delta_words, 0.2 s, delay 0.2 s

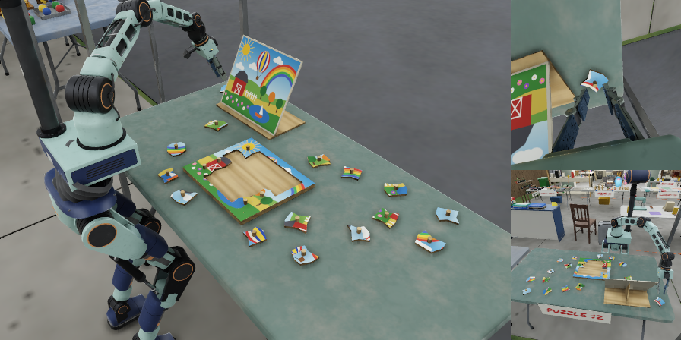R -185 929 1966, 33 91 24, -58 0 81, 34. Base. Camera 1019, -2 59 80, 100 3 0

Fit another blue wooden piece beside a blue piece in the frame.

R right 10 down 23 away 7 B500500500
